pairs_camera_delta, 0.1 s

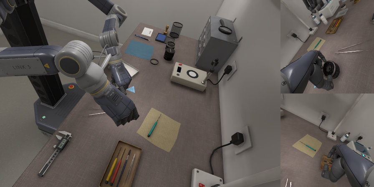R -60 71 504, -9 53 84, 87 45 -19, 13, tips 17 28 106, 18 67 108, 7 44 74, -10 41 66, -22 39 59. L -107 -10 726, -16 64 75, -59 -67 45, 32, tips 15 -15 111, 16 -79 112, 6 -44 67, -10 -42 59, -22 -41 54. Camera 596, 16 -64 -75

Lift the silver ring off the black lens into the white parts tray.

R: grip=-1 thumb thumb_x=+0 thumb_y=+0 thumb_z=+0 index index_x=+0 index_y=+0 index_z=+0 middle middle_x=+0 middle_y=+0 middle_z=-1 ring ring_x=+0 ring_y=+0 ring_z=-1 little little_x=+0 little_y=+0 little_z=+0 | L: position x=+0 y=+0 z=+0 grip=-15 thumb thumb_x=+0 thumb_y=-3 thumb_z=+0 index index_x=+0 index_y=+3 index_z=-1 middle middle_x=+0 middle_y=+0 middle_z=-1 ring ring_x=+0 ring_y=-1 ring_z=-1 little little_x=+0 little_y=+0 little_z=+0
